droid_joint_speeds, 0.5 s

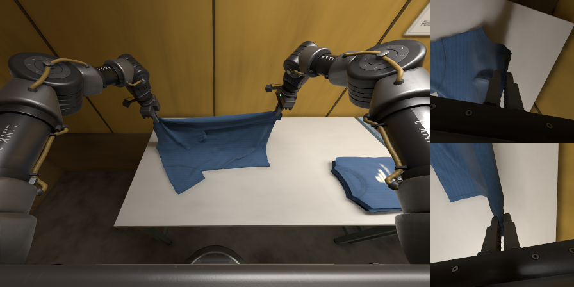R joints 105 16 -130 48 -61 28 -143, 734 -315 1070, 21 0 -98, 98 1 21, 6. L joints 102 19 -126 52 -60 21 40, 725 307 1032, 21 0 -98, 98 1 21, 7. Torso joints 812. Base. Head 0 48. Camera 129 0 1507, 67 0 -74, 0 -100 0

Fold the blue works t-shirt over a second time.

[0.03, 0.08, 0.05, 0.20, 0.00, -0.11, 0.02, 0.93, 0.05, 0.17, 0.11, 0.36, -0.04, -0.20, 0.17, 0.93, 0.000, 0.000, 0.000, 0.000, 0.00, 0.00]
